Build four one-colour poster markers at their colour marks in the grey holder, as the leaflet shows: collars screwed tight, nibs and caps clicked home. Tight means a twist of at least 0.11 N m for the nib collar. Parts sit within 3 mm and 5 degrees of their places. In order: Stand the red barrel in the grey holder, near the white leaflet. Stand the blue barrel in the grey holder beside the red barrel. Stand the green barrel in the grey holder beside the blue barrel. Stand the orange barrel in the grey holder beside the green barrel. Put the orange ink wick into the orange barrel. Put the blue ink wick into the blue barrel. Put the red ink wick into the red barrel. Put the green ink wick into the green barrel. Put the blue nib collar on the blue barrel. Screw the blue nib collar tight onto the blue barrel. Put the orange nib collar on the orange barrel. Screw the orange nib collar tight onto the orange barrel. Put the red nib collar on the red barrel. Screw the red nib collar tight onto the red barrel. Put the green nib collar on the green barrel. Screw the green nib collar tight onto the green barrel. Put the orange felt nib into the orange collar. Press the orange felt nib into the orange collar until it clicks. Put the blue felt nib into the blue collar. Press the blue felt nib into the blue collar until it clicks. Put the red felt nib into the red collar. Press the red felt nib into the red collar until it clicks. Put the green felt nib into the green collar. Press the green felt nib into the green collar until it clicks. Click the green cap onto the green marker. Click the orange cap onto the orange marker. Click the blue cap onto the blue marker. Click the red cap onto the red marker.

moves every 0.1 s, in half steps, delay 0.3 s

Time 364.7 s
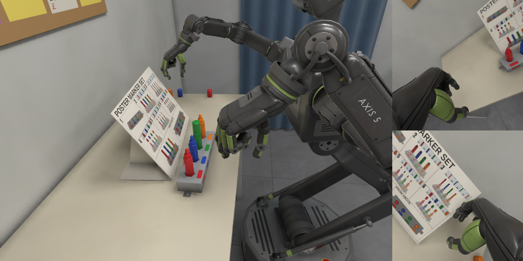C532 R467595528499600500401499487043t515518624i524575625m506576625r490540566l479539559e549567577 L514572349500600500600500491027t515483625i515425625m506456574r490459566l479461559e584577322

R473528598501536502500
R473534596500536500500
R472538594502536499500
R473544593502536499500
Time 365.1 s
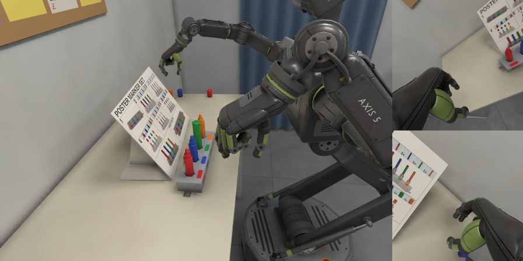C532 R461599548499600500401499512043t515518624i524575625m506576625r490540566l479539559e552569579 L514572349500600500600500491027t515483625i515425625m506456574r490459566l479461559e583577322

R475552589500536500500
R476560583501536502500
R478566573501536502500e482514491
R482566554500532500500e480512488
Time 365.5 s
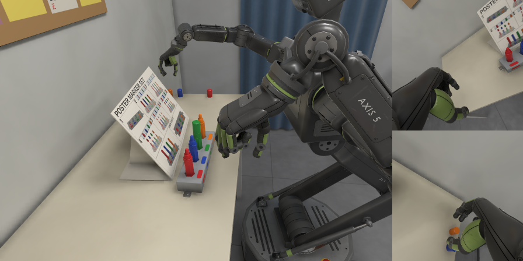C532 R456608570501600501408500538043t515518624i524575625m506576625r490540566l479539559e551572579 L514572349500600500600500491027t515483625i515425625m506456574r490459566l479461559e583577322

R488556536500524500500e484514490
R494532518501512502500
R499506506501504502500
hold
